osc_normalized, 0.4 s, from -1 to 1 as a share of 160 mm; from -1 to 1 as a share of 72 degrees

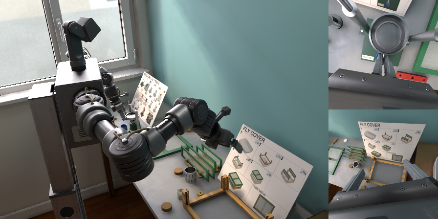R 524 -413 384, 54 39 -75, 58 -82 0, 110. L 249 563 106, 25 5 -97, 19 -98 0, 8. Base. Camera 100 -1361 1002, 20 89 -41, 97 -25 -7

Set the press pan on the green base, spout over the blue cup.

[0.000, 0.000, 0.000, 0.000, 0.000, 0.000, -1.00, 0.035, 0.008, -0.012, 0.000, 0.000, 0.000, 1.00, 0.000, 0.000, 0.000]
